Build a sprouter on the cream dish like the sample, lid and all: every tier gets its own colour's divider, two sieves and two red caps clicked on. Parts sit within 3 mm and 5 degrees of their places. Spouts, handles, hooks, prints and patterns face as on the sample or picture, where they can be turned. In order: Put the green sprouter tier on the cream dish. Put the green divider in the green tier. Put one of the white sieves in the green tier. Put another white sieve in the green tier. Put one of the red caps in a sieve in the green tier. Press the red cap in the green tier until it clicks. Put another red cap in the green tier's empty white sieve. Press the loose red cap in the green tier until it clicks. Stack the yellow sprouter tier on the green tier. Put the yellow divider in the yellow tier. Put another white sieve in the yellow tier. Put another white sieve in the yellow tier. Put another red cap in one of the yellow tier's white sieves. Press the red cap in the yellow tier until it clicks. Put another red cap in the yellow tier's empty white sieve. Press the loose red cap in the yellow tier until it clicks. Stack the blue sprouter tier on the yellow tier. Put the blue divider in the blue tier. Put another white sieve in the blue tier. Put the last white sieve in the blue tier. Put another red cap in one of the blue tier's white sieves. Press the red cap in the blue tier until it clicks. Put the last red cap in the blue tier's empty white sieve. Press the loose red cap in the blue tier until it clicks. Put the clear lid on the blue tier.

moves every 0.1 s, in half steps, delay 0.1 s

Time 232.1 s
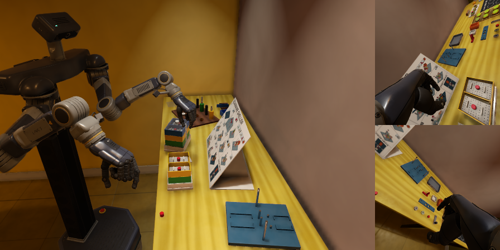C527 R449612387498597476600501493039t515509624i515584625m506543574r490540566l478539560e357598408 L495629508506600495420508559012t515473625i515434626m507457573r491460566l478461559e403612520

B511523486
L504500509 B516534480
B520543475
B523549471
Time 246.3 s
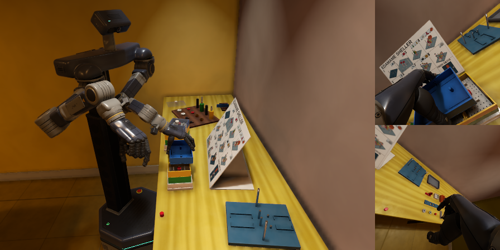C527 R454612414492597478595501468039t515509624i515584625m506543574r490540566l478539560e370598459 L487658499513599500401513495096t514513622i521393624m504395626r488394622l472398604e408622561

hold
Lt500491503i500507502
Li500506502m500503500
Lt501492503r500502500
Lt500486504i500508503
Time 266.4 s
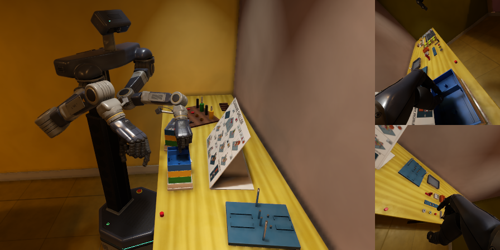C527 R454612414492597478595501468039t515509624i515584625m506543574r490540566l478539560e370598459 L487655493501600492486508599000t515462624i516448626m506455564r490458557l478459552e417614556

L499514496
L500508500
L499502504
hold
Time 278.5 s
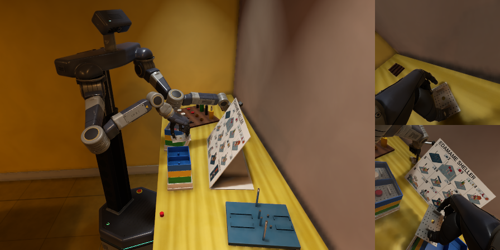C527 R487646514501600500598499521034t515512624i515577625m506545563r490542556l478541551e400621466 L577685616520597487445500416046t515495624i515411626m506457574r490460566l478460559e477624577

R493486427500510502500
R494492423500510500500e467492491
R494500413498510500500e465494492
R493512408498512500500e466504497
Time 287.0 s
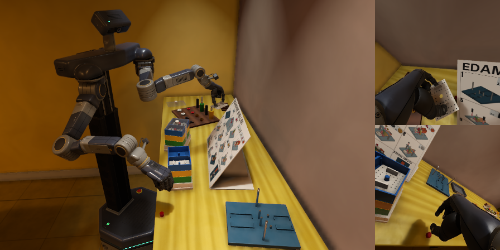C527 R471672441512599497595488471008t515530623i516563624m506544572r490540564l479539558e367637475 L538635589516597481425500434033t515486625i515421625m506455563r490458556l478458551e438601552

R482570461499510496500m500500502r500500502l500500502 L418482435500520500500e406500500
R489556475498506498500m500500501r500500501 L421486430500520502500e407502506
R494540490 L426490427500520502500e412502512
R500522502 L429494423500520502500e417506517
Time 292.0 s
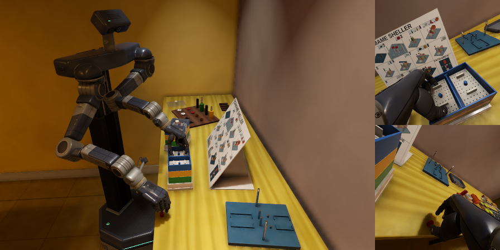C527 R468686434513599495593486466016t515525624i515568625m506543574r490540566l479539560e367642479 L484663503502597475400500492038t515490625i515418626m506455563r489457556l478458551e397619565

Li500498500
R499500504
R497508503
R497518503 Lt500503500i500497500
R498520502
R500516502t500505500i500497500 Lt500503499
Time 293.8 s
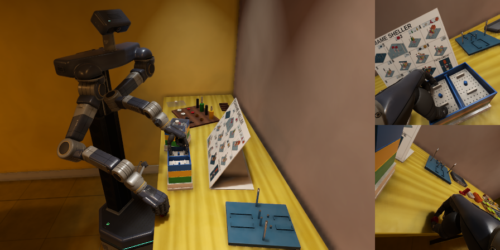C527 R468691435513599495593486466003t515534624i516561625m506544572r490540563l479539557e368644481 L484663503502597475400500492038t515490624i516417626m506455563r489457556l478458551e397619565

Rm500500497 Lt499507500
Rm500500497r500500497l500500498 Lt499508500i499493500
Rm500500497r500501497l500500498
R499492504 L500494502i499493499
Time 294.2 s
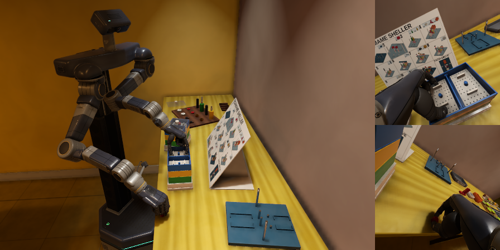C527 R468691435513599495593486466003t515534624i516560625m506544568r490540560l479540554e368644481 L484663503502597475400500492039t514491624i516417626m506455563r489457556l478458551e397619565

R501472506500502500500m500500497r500501497l500501498 L500480502t500504500i499492499m500501505r500502505l501502504
R503446515 L499464504t501495500i500500499m500501511r501502509l501502508
R509422533500504500500 L499452504t501490499i500506499m500501507r501502506l501502506
R515410546500508500500m500501498r500501499l500501499e500482482 L501442513500502500500t501486499i501512499m500499500r500499500l500499500
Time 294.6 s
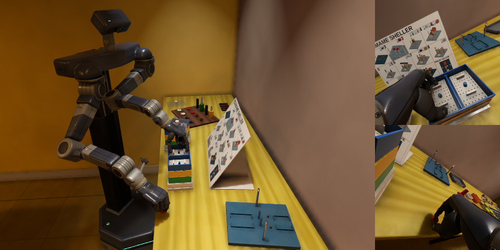C527 R469684437513599495592486465003t515534624i516560625m507544565r490541557l478541552e367643480 L484658503502597475400500492039t515490625i515414625m507457570r490459562l479461556e396617564

R516412549500508500500 L510428529502506498500t501487499i501512500m500500497r500500497l501499498e492460490
R517422547502506500500 L520426549504512499500t500499500i500503500m500500504r500500503l500500503
R515434542502506500500r500501499l500500499 L531446572505518497500t500500501i499504501r500501505
R515438542500506500500 L538474590505522497500t499500501i499504500
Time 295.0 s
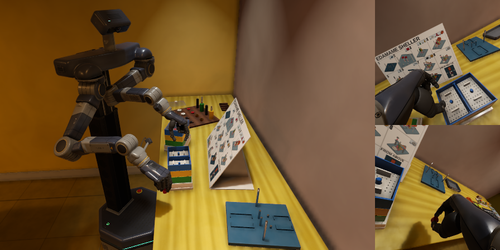C527 R472665446513599495590486459004t515534624i516560625m507545563r490542556l478542551e369639476 L488643510501597477400501499022t515478624i516426625m507457571r490460563l479460557e394609563

R519430553500508500500 L540496597505524495500e501488496
R524424569502510500500 L542508599505524495500t500496500i500504500
R528432580502512500500 L542516599507524495500t501496499i501505499m500500499r500500499l500500499
R528450578500512500500e554476479 L540520597507524495500t500498500i500501500m499500500r499500500l501500500
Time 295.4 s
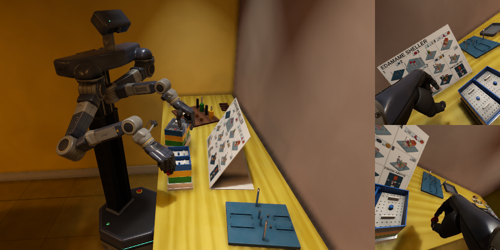C527 R477650459513599495587486453004t515534624i516560625m507545563r490542556l478542551e377635471 L496643531501598480401504516018t515477625i515430625m507457574r490460566l478461560e396608561

R524472567500510500500 L540522597506524493500t500497499i500503499r500500499
R520492560502510500500 L540522597506524493500t500500501i500499500m500500501r500500501
R522508566502512500500 L538520596505524495500t500497500i500502500m501500500r501500500e572526481
R522528566502510500500 L540520597505524495500t500494499i500506499m500500498r500500498l500500498e586526482
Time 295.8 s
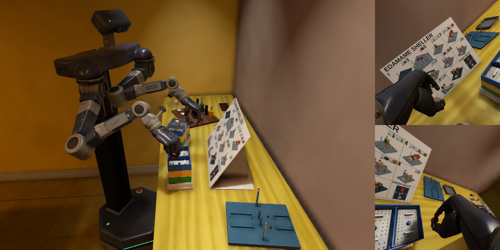C527 R482646473512599494583486446004t515534624i516560625m507545563r490542556l478542551e387633470 L505648552501599485406507534014t515474624i516433625m506457574r490460566l479461560e409614558

R518550551500506500500t502512497r499501500 L542522597504524493500t500501500i499499501m500499500r499500500l500501500e599530487
R510556531500504500500 L543522595504524493500m500500501r500500501e610534495
R503542515 L543522593503524495500r500500501l500500501e620532505
R499524504 L546524592503524495500i500499500e625530517
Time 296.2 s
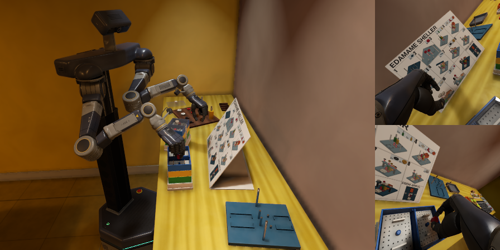C527 R485655482512599494580487442004t515534624i516560625m507545563r490543556l478542551e390638474 L513652571503599487413509548013t515473624i515433626m506456574r490460566l479461559e425619556

R498512502 L550526591504524493500e625530529
L551524585504524493500e616528540
L548522572501520494500e597520542
L543520556501516494500e577514541
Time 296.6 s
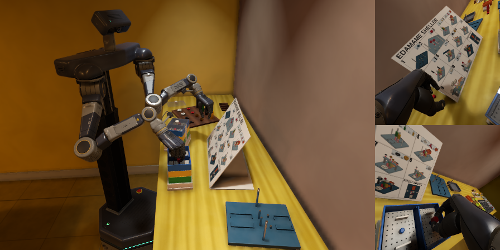C527 R485658483512599494580487442004t515534624i516560625m507545563r490543556l478542551e389640475 L525658592506599489425512565015t515475624i515432626m507457575r490460566l479461560e457626565

L542520544501512496500e561512538
L548526533501512496500e554510536
L565538520501514494500e551508538
R500498502 L572544507501512496500e543506536
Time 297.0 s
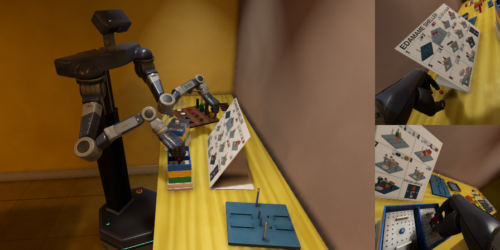C527 R485658483512599494580487442004t515534624i516560625m507545563r490543556l478542551e389640475 L536664601508599489433514573015t515475624i515432626m507457575r490460566l479461560e470629574

L559540492500506498500e526504524
L545536479e510502510
L541538470e505502505
L540542466500500498500e505504507
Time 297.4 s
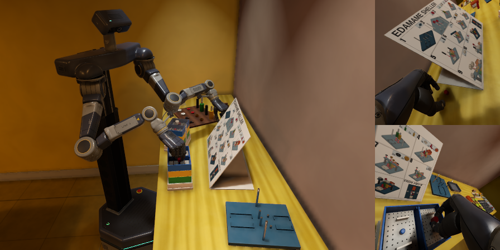C527 R486658483512599494580487442004t515534624i516560625m507545563r490543556l478542551e389640475 L549673598508599489436514576015t515475624i515432626m507457575r490460566l479461560e474629578

L535550471e504510511
L527550479e504510511
L512540490
L502522498
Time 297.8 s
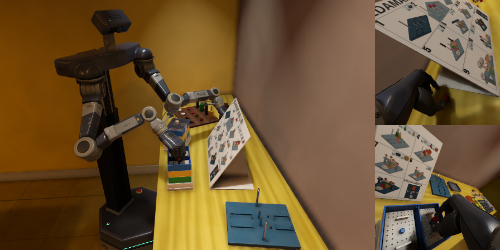C527 R486658483512599494580487442004t515534624i516560625m507545563r490543556l478542551e389640475 L557684592508599489437514576015t515475624i515432626m507457575r490460566l479461560e475631580

L498508502
hold
hold
L498500502
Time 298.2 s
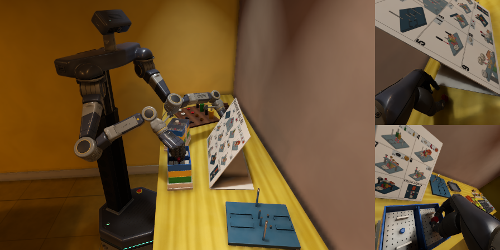C527 R485658483512599494580487442004t515534624i516560625m507545563r490543556l478542551e389640475 L557686592509599489437514576015t515475624i515432626m507457575r490460566l479461560e474632580

hold
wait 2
L498500500
Rt502512496i501490497
hold
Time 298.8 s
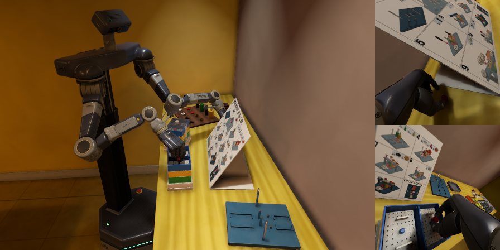C527 R485658483512599494580487442004t515534624i516560625m507545563r490543556l478542551e389640475 L557686592509599489437514576015t515475624i515432626m507457575r490460566l479461560e474632580

L498498502
hold
hold
hold
hold
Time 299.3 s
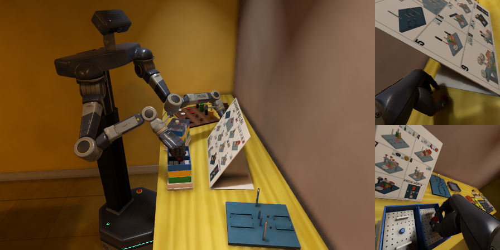C527 R485658483512599494580487442003t516535624i515561625m507545563r490543556l478542551e389640475 L556686592509599489437514576015t515475624i515432626m507457575r490460566l479461560e474632580

R498502500
R497508497500500498500
R496510499
R496510501
R498510502
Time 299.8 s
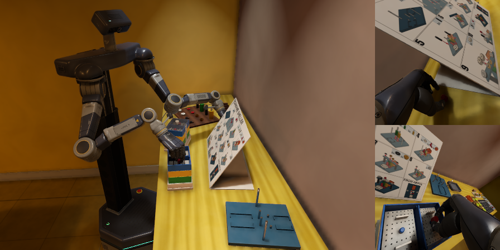C527 R485660482513599495580486442003t516535624i515561625m507545563r490543556l478542551e387641476 L556686592509599489437514576015t515475624i515432626m507457575r490460566l479461560e474632580

R500510500
R500506500
R498502502
hold
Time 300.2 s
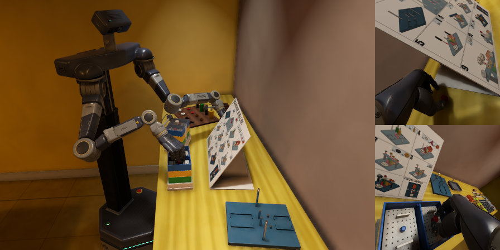C527 R485662482513599494580486442003t516535624i515561625m507545563r490543556l478542551e386642477 L556686592509599489437514576015t515475624i515432626m507457575r490460566l479461560e474632580

hold
hold
hold
hold
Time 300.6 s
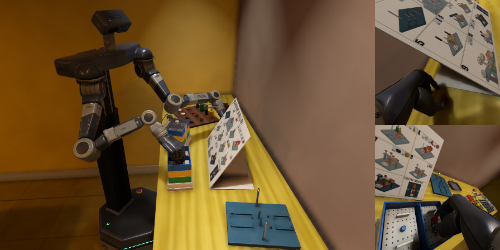C527 R485662482513599494580486442003t516535624i515561625m507545563r490543556l478542551e386642477 L556686592509599489437514576015t515475624i515432626m507457575r490460566l479461560e474632580

Rt500506498i501494498
R498500502t500499500i500499500
Rt500499500i500502500
R500498502t500498500i500503500
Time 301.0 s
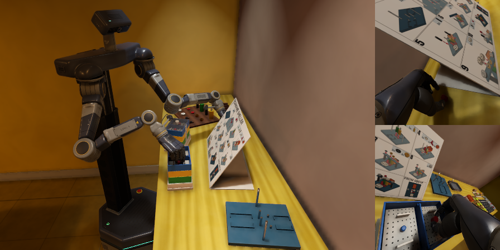C527 R485662482513599494580486442005t516533624i515562625m507545563r490543556l478542551e386642477 L556686592509599489437514576015t515475624i515432626m507457575r490460566l479461560e474632580

R500484502t500497500i500504500
R500472500e511482486
R505474495499500504500t500497500i500501500m500500502r500499502l500499501
R514482491501500506500t500497500m500499506r501497504l501498505
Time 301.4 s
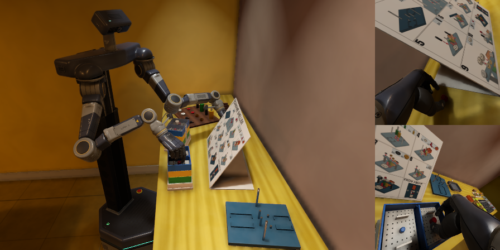C527 R485659482512599494580487442010t516530624i515566625m507545563r490543556l478542551e389639475 L556686592509599489437514576015t515475624i515432626m507457575r490460566l479461560e474632580

R519494488500502508500m500500506r500499505l501499504
R517502489501502506500r500499503l501498504
R509508496501500504500t499499500m500501504r500501504l501499504
R502512500m500500502l500499504
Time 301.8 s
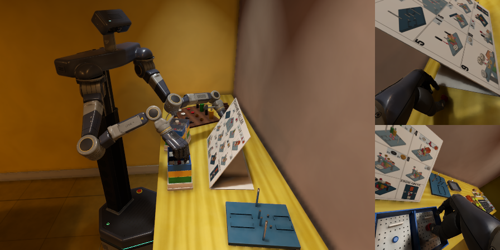C527 R489658480507600495580492441012t516528624i515566625m507545569r490541561l478539555e394636473 L557686592509599489437514576015t515475624i515432626m507457575r490460566l479461560e474632580

R496518501m500500502r500501503l500501503
R493530503m499500502r500500502l500500502
R496536501
R496542501r500499501
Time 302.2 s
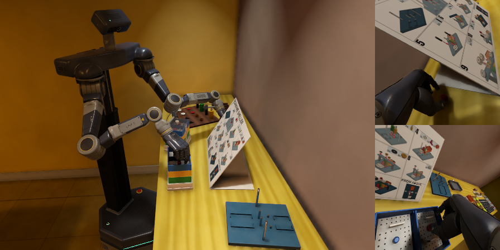C527 R489659480508600495580491441009t515531623i516566625m506545572r490542564l478539559e393637474 L556686593509599489437514576015t515475624i515432626m507457575r490460566l479461560e474632580

R498544498t499495502m500499501
Rt499493503i499500500r500499501 L503502497
Rt500491504m500499501
R501538494t500489504
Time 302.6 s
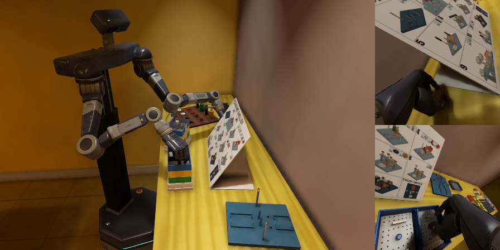C527 R488660481508600495581491441006t515534622i515566625m506544573r490541566l478539560e393638474 L556686593509599489437514576015t515475624i515432626m507457575r490460566l479461560e474632581

R501530494t500488505
R504518493t500487504e498500498
R504504493t500486504e502492492
R501492496
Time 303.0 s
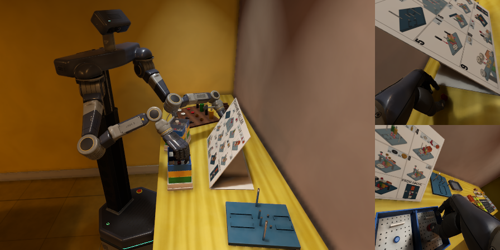C527 R489659480506600496581492441012t516528625i515566625m506543574r490540566l478539560e394636473 L557687592509599489437514576015t515475624i515432626m507457575r490460566l479461560e474632580

R498482500t499490502
R493476503t499496500
R493482505t500505498
R497492503t500508498
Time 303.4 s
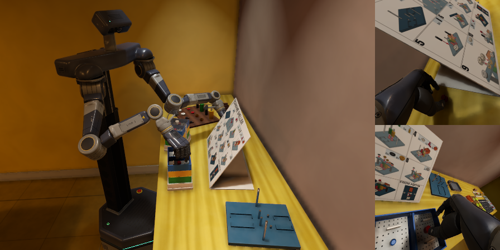C527 R489655479506600495580492441019t515521626i515566625m506543574r490540566l478539560e395635472 L556686592509599489437514576015t515475624i515432626m507457575r490460566l479461560e474632580

Rt500507498
Rm500500501
hold
hold
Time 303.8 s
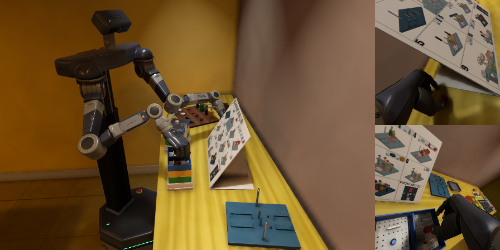C527 R489655479506600495580492441012t515528624i515566625m506543574r490540566l478539560e395635472 L557686592509599489437514576015t515475624i515432626m507457575r490460566l479461560e474632580

L497510503
L497520503
L498520502
L498516502t500495500i500505500
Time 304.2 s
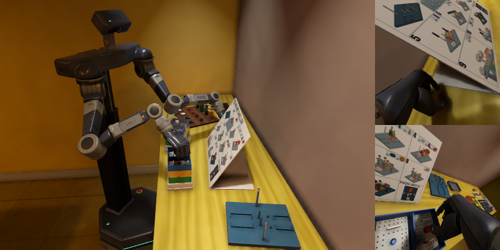C527 R489655479507600495580492441012t515528624i515566625m506543574r490540566l478539560e395635472 L556690592509599489437514576015t515475624i515432626m507457575r490460566l479461560e474633581

L498512502t500494500i500506500
L498508502i500506500
Lt500495500i501506500
Lt500496500i501506500
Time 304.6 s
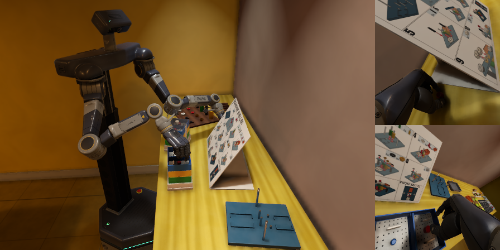C527 R489655479507600495580492441012t515528624i515566625m506543574r490540566l478539560e395635472 L556691592509599489437514576006t515469625i515438626m507457575r490460566l479461560e473634582

Lt500495500i501506500
Lt500497499i500505499m500500499
Lt501492497i501509496m500500497r500500498l500500498
Lt501487495i502513494r500500497l501500497
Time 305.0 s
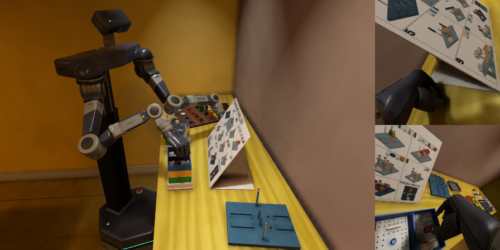C527 R489655479507600495580492441012t515528624i515566625m506543574r490540566l478539560e395635472 L556691592509599489437514576005t515469625i516441626m507457574r490460566l479461559e473634582

Li502512495m500500497
Lt501486496i502512496m500500497r500500497l501499497
Lm500500497r500500497
Lm500500497l500500498
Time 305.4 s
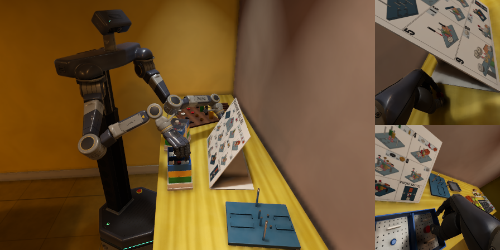C527 R489655479506600495580492441012t515528624i515566625m506543574r490540566l478539560e395635472 L556692592509599489437514576003t515467624i516441625m507456570r490460562l479460556e473634582

R498496500 L498496502m500500497r500500497l500500498
R495486495 L493482505
R487476483 L482466508m500500497r500499497l500499498e495490487
R472476457 L455462519e480496479
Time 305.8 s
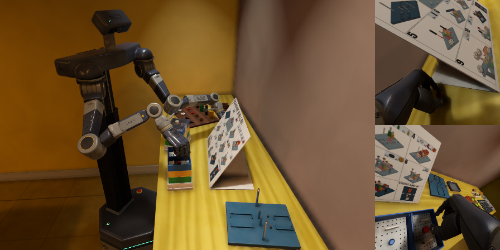C527 R489653478507600495580492441012t515528624i515566625m506543574r490540566l478539560e394633471 L555688593509599489436514576003t515467624i516441625m507456567r490460559l479460553e473633580

R458482429 L431466526500498500500m500500497r500499498l500499498e466506478
R449490415 L431476526e467510483
R447496413 L440484520e470510487
R450500411 L433484508500498500500m500499498r499499499l500499499e459508481
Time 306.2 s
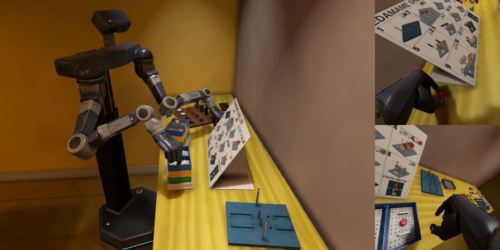C527 R479650460507600495580492441012t515528624i515566625m506543574r490540566l478539560e382633470 L541682598510599489436514575003t515467624i516441625m507456564r490459557l478459552e465635576

R450502411 L422478493500496500500e439504468
R449502413 L419470466502496502500e423494459
R447502413 L425464441502496502500r500498499e410482452
R448502411 L436464427500494502500e406472453
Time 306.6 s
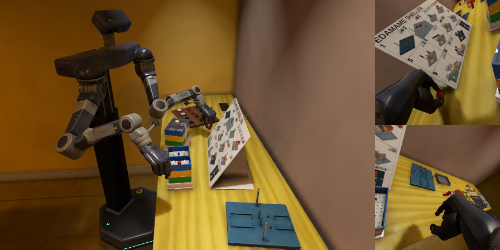C527 R468651440506600495581492441012t515528624i515566625m506543574r490540566l478539560e372632470 L524676591510599491433514573004t515467624i516441625m507455562r490458556l478458551e449634567

R449504413 L449468425500494502500e410468462
R451502414 L461472432502496502500e422470473
R451502416 L470476440500496500500e433470479
R454502420 L468474432500496500500e426464482
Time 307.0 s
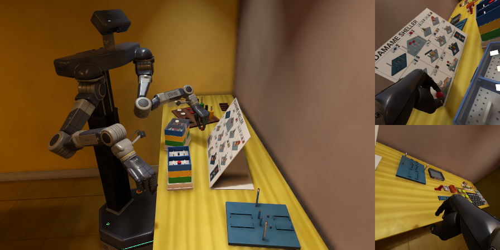C527 R457652420506600496581492441012t515528624i515566625m506543574r490540566l478539560e367629470 L515670575510599491430513570004t515467624i516441625m507455562r490457556l478458551e431627560

R458500429 L461468418500494502500e415458488
R466500448 L458464411500494500500e410454493
R478500469 L458466411500494500500e415450498
R490498488 L458466409500494500500e423454506
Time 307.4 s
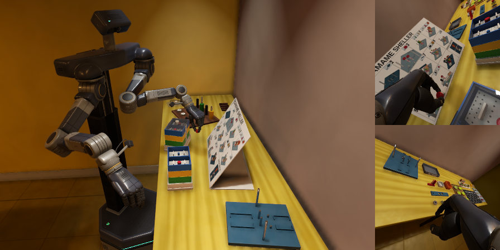C527 R450653407507600496581492441012t515528624i515566625m506543574r490540566l478539560e366627468 L506663555510599492427513567004t515467624i516441625m507455562r490457556l478458551e412617558

L458468409502494500500e430452509
L460468410502494500500e439450509
L460468411500494500500e451452510
L464472423e463458508
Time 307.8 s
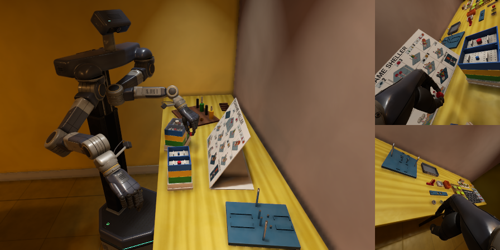C527 R450653407507600495581492441012t515528624i515566625m506543574r490540566l478539560e366626468 L498656535510599493424512564004t515467624i516441625m507455562r490457556l478458551e398606560

L469476434500496500500
L469478434500494500500
L467480427500494500500
L463486416500494500500
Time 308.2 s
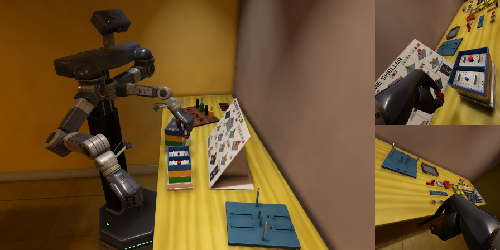C527 R450653407507600495581492441012t515528624i515566625m506543574r490540566l478539560e366626468 L491651518510599494422511561004t515467624i516441625m507455562r490457556l478458551e393600562

L459496413500494500500e498498502
L466518429500496500500e502512500
L479536455498496500500e504522501
L492538482e506526501
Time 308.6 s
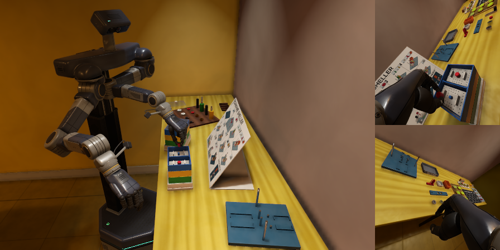C527 R450653407507600495580492441012t515528624i515566625m506543574r490540566l478539560e366627468 L484655502510599495420511558004t515467624i516441625m507455562r490457556l478458551e393603562

L497528497e504518501
L499516504500500500500
hold
hold
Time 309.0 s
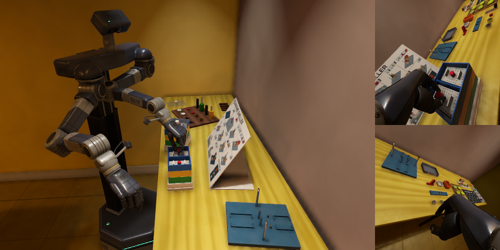C527 R450653407507600495581492441012t515528624i515566625m506543574r490540566l478539560e366627468 L484659502510599495419511558004t515467624i516441625m507455562r490457556l478458551e393605562

L499498504
hold
hold
L499498504
hold
L499496504
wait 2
